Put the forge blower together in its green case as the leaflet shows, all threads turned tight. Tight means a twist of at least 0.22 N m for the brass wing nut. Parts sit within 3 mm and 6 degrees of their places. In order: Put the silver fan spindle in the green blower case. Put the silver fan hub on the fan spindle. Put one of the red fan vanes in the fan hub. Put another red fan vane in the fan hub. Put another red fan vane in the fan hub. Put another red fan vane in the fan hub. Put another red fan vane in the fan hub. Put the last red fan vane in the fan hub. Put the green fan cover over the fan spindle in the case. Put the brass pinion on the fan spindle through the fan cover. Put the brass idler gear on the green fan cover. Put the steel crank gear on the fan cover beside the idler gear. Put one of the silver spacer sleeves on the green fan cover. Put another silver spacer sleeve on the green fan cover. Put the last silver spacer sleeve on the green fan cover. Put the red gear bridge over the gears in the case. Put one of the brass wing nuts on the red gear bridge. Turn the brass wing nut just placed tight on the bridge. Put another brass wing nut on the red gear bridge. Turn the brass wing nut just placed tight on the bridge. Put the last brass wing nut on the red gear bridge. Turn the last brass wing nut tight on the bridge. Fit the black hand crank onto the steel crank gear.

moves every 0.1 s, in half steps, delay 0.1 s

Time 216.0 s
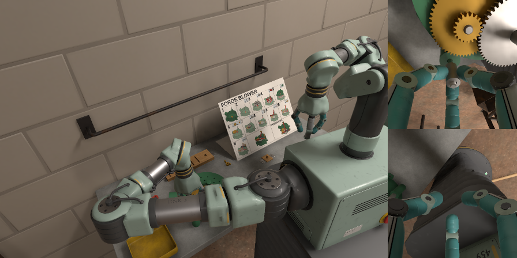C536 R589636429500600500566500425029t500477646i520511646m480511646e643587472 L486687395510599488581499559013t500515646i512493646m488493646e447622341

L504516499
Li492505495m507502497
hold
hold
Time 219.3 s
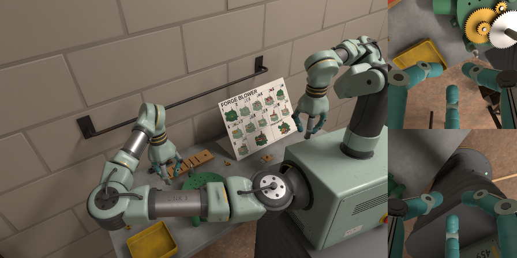C536 R589636428500600500566500425029t500477646i520511646m480511646e643587472 L466657404509599490583499556030t500523647i520488646m480488647e447614343

L391580540
L391580540504504505500
L391580540
L391580540504504505500
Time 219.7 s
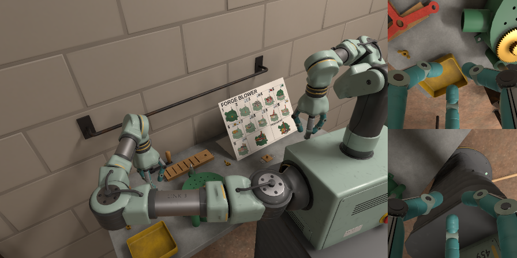C536 R589636428500600500566500425029t500477646i520511646m480511646e643587472 L449669410507599491584499555030t500523647i520488646m480488647e447617346

L391580540
L393580540504504505500
L397582541
L403586539504502505500
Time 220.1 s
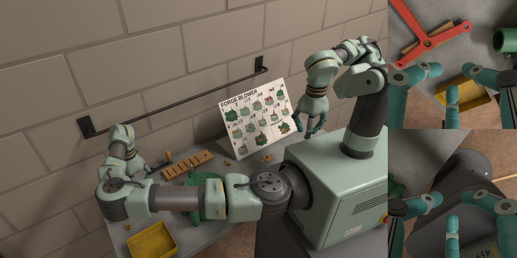C536 R589636428500600500566500425029t500477646i520511646m480511646e643587472 L431682417506599491585500553030t500523647i520488646m480488647e447619354

L418584532
L435580527503502503500
L457568518
L478554511503502503500
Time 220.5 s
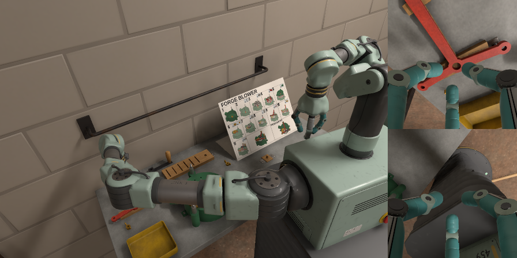C536 R589636429500600500566500425029t500477646i520511646m480511646e643587472 L417696423505600492585500552030t500523647i520488646m480488647e448625366

L493534504
hold
L502504499
hold
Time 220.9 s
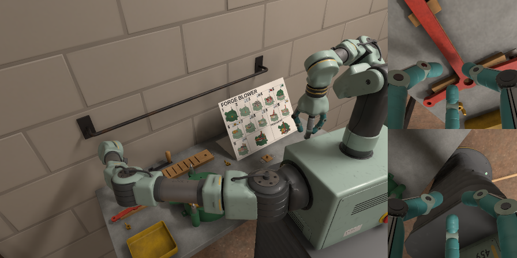C536 R589636428500600500566500425029t500477646i520511646m480511646e643587472 L414704424503600493586501552030t500523647i520488646m480488647e449628370

hold
L502510499502500499500t500504500i503498501m497498500
L503526497502498499500t500508500i507496501m493496500
L503536497i506497500
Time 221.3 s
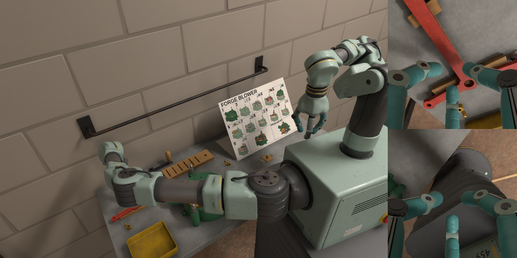C536 R589636429500600500566500425029t500477646i520511646m480511646e643587472 L414705424504600494586500552033t500525647i521488647m479488647e449629370

L503538497
L502526499
hold
hold
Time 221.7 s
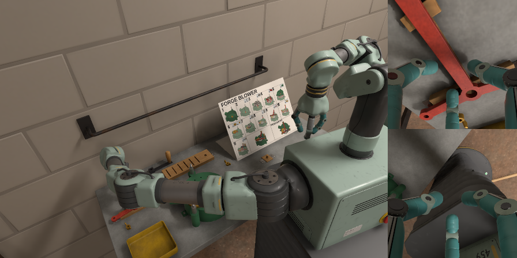C536 R589636428500600500566500425029t500477646i520511646m480511646e643587472 L414710424504600494585500552045t500531647i526485646m473485646e449632371

hold
hold
Lt500491500i493504500m506504501
Lt500487500i490506500m509505501
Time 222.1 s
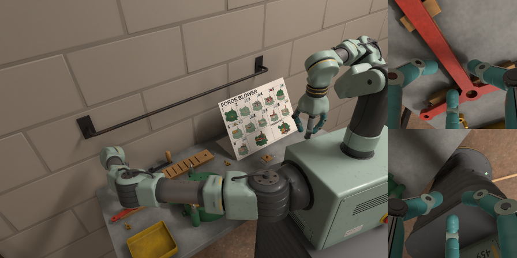C536 R589636428500600500566500425029t500477646i520511646m480511646e643587472 L414710424504600494585500552044t500530647i526485646m473485646e449632371

Lt500488500i490506500m510505501
Lt500500499i495503500m511506500
Li496503500
Lt500492497i495504497m505503497
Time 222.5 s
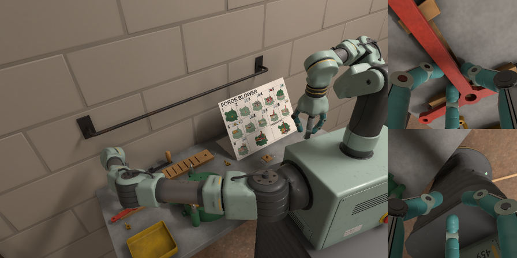C536 R589636429500600500566500425029t500477646i520511646m480511646e643587472 L413711424504600494585500552025t500522647i516490647m483490647e449632371

Lt500483494i486509492m513508492
Lt500476490i478513485m521513485
L503492497t500476488i478515484m521515485
L503486497t500478489i487515489m513514490
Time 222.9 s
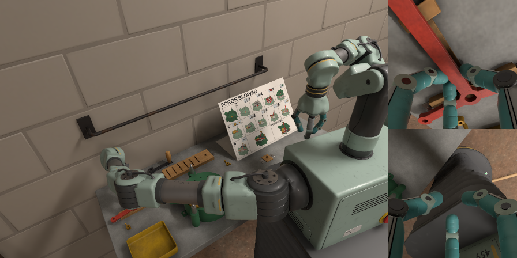C536 R589636429500600500566500425029t500477646i520511646m480511646e643587472 L414711424504600494585500552012t500519646i506491643m493491643e449632371

L503480497t500480490i493514493m508513493
L502474499t500481491i495513494m506512494
L502470499t500481491i496513495m504512495
L502468499t500482491i497512496m503511496
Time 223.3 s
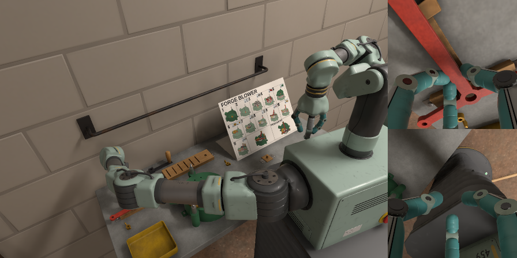C536 R589636428500600500566500425029t500477646i520511646m480511646e643587472 L413709424504600494585500552011t500520647i506492643m493492643e449631370

L504470499t500482491i499511497m502510497
Li500510498m501509498
Lt500482492i501510498m500509498
Lt500483492m499509498
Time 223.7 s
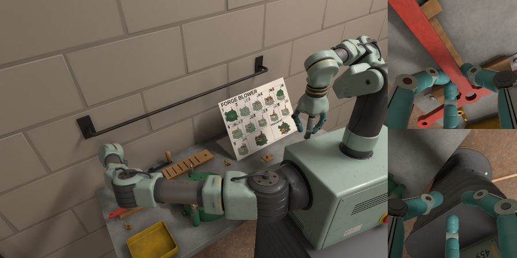C536 R589636429500600500566500425029t500477646i520511646m480511646e643587472 L413706424504600494585500552012t500520647i507492643m492492643e449630369

Li502510499
Lt500485494i496506496m505506496
Lt500486494m504506496
Li496506497m503506497
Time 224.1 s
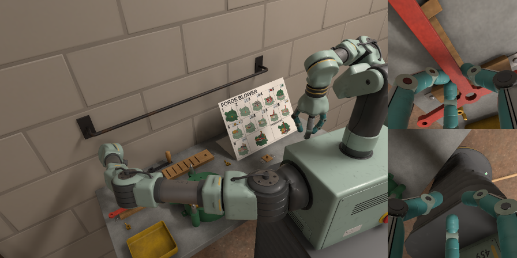C536 R589636429500600500566500425029t500477646i520511646m480511646e643587472 L413706424504600494585500552012t500520648i507492643m492492643e449629369

Li497506497m503506497
L504492499i498506498
hold
hold
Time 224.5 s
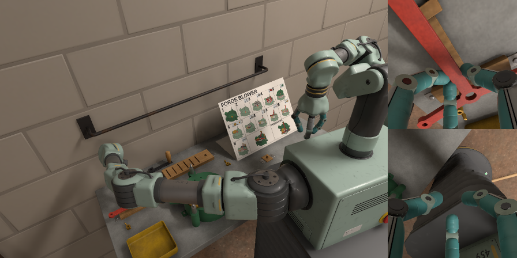C536 R589636429500600500566500425029t500477646i520511646m480511646e643587472 L414706424504600494585500552012t500520648i506491643m492491643e449629369

hold
L508470498
L516444497
L537420497501500497500
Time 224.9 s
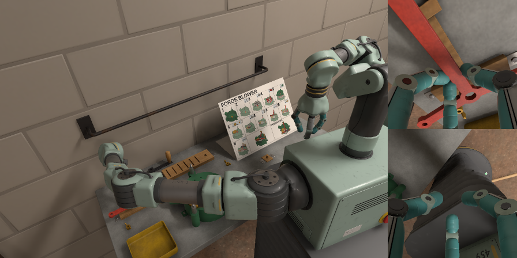C536 R589636429500600500566500425029t500477646i520511646m480511646e643587472 L414704424504600494585500552012t500520647i507491643m492491643e449629369

L561408495
L588412493501500496500
L608420491500500494500
L623432491
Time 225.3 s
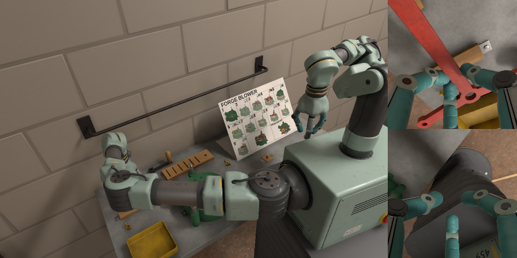C536 R589636428500600500566500425029t500477646i520511646m480511646e643587472 L423691424505600495585498552012t500520647i507491643m492491643e447623363

L631442490500500494500
L635448489500500494500
L635450489500500492500
L635452489500500492500
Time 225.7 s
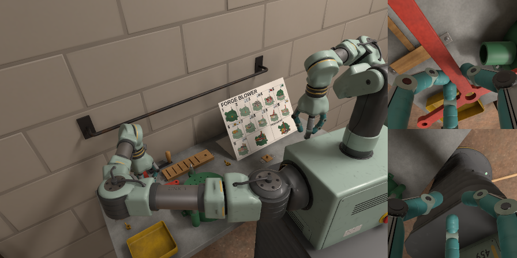C536 R589636429500600500566500425029t500477646i520511646m480511646e643587472 L443683422508600495585496552012t500520647i507491643m492491643e447620355

L635452489500500492500e501484497
L637452490500500492500
L637452490
L637452490500500494500
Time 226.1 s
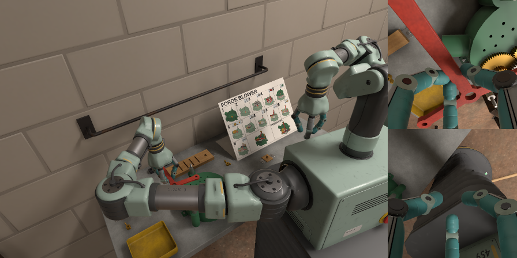C536 R589636429500600500566500425029t500477646i520511646m480511646e643587472 L464676421511599495585493552012t500520647i507491643m492491643e447618353

L635454489500500494500
L627462490500500494500
L618470490500500494500
L600486492
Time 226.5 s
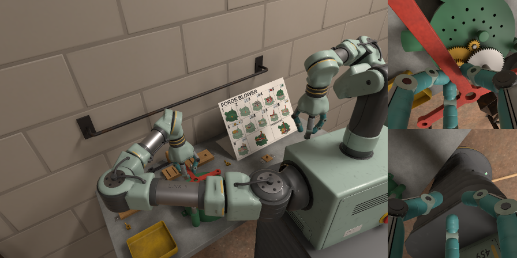C536 R589636429500600500566500425029t500477646i520511646m480511646e643587472 L485670419514599495585491552012t500520647i507491643m492491643e447617358

L579502492
L551514495
L530520497
L514516498
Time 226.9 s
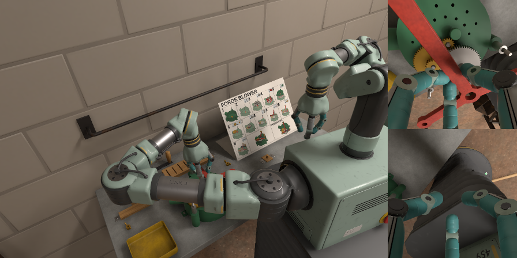C536 R589636429500600500566500425029t500477646i520511646m480511646e643587472 L496671418515599495585490552012t500520647i507491643m492491643e447617363

L508508498499502498500
hold
hold
hold
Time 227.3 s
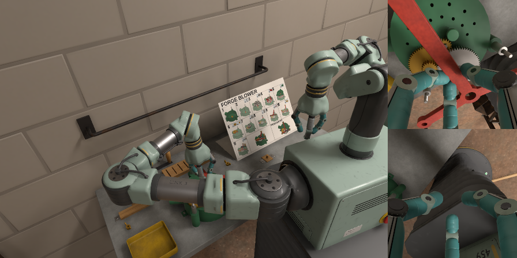C536 R589636428500600500566500425029t500477646i520511646m480511646e643587472 L497673418516599495585489552012t500520647i507491643m492491643e447619364

hold
hold
L500496500
hold
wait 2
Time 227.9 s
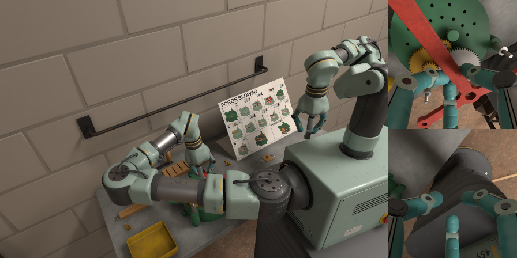C536 R589636429500600500566500425029t500477646i520511646m480511646e643587472 L497673418516599495585489552012t500520647i507491643m492491643e447619364

hold
L502498499502498499500
L501500497
L501504497
L501506497
L504510499
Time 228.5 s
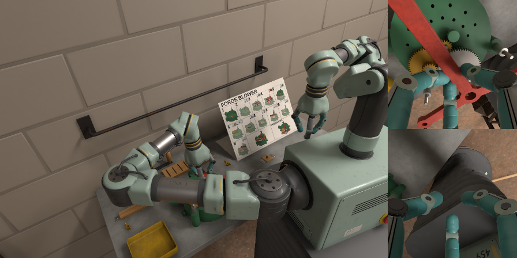C536 R589636429500600500566500425029t500477646i520511646m480511646e643587472 L497674418516599495585488552012t500520647i507491643m492491643e447619363

L504514499
L504518499
L502518499
L502516499
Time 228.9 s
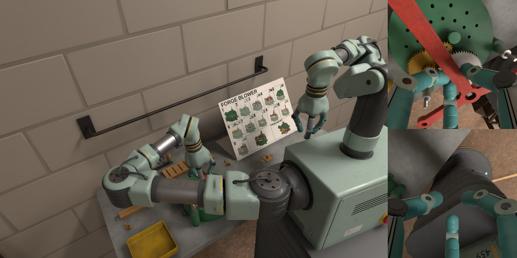C536 R589636429500600500566500425029t500477646i520511646m480511646e643587472 L497676418516599496584488552012t500520647i507491643m492491643e447620363

L502514499
L502512499
L501510497
L501508497
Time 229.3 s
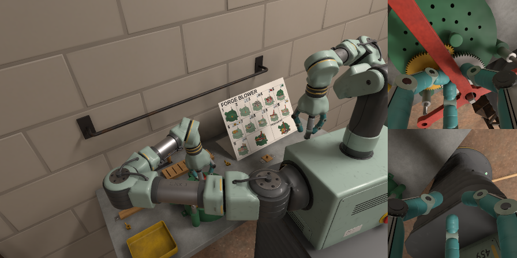C536 R589636429500600500566500425029t500477646i520511646m480511646e643587472 L497679418516599495584488552012t500520647i507491643m492491643e447622363

L501506497
L504506499
L504506499
L504506499
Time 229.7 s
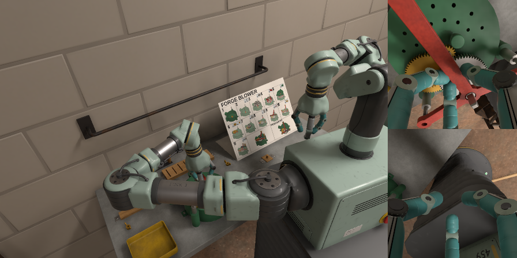C536 R589636428500600500566500425029t500477646i520511646m480511646e643587472 L497681418516599496584488552012t500520647i507491643m492491643e447622363

L502504499
L502502499
hold
Li498507498m502506498
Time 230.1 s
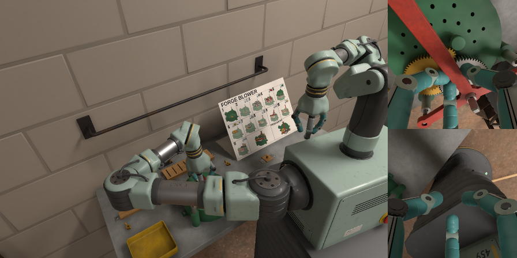C536 R589636429500600500566500425029t500477646i520511646m480511646e643587472 L497683418516599496584488552012t500520647i507491643m492491643e447623363

hold
hold
L504506499501500502500
L503514497t500488495
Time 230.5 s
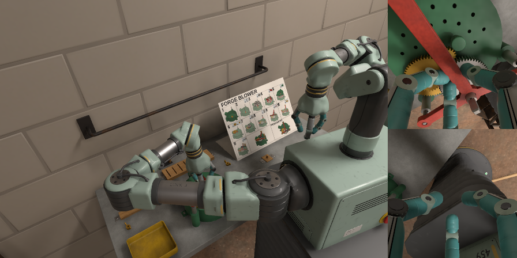C536 R589636429500600500566500425029t500477646i520511646m480511646e643587472 L497683418516599496584488552013t500520647i507491643m492491643e447623363

L503520497m502505498
L501518497i499507498
L502510499
hold
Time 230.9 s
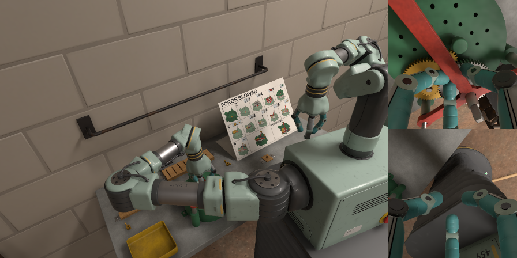C536 R589636429500600500566500425029t500477646i520511646m480511646e643587472 L497686418516599496585489552013t500520648i507491643m492491643e447625363

L504498499
Li499505498
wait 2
L502498499t500494497i499503499m501503499
L502496499t500501500i500501500m500501500
Lt500502500i501500500m498499500
Lt500502500i503499500m497499500
